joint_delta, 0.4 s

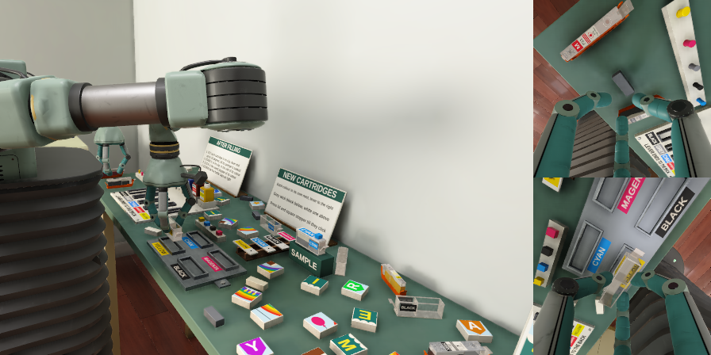R joints 100 40 -104 139 -122 96 69, 338 -157 66, 3 -1 -100, -100 -1 -3, 25, tips 0 -22 146, 17 11 145, -16 11 145. L joints 78 84 -83 121 -120 101 5, 348 414 49, 0 -9 -100, 100 0 0, 32, tips 0 24 146, 21 -12 146, -21 -12 146. Torso joints 267. Base. Camera 64 -918 390, 55 79 -26, 83 -56 5

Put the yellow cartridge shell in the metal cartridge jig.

R491500493500488497503485t500507497i494494497m506496497 L500500500500500500500501t500500500i500500500m500500500 B500500500
